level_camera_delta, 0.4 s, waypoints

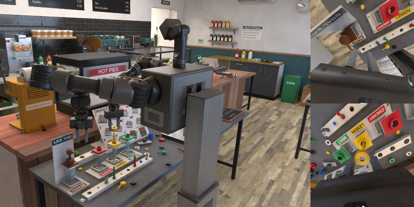R -235 624 1503, -1 100 0, -84 0 -55, 41. L -357 583 1230, -1 100 0, 98 1 18, 28. Base. Camera 856, 1 29 96, 100 -3 0

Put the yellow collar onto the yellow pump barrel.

R502508482500500500496 B500500500
